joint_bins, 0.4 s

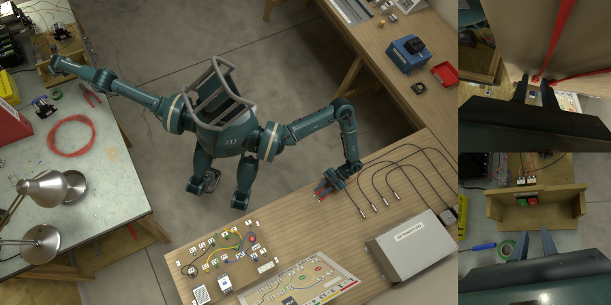R joints -13 127 -98 58 2 41 -147, -36 -872 191, -32 -46 -83, -82 57 0, 26. L joints 61 138 -122 102 -3 61 -136, 93 507 15, 66 -48 -58, 58 81 -1, 26. Torso joints 319. Base. Camera 665 229 1532, -38 -12 -92, -33 94 1

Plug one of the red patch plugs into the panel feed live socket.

128 128 128 128 128 128 128 60 128 128 128 128 128 128 128 0 128 128 128 128
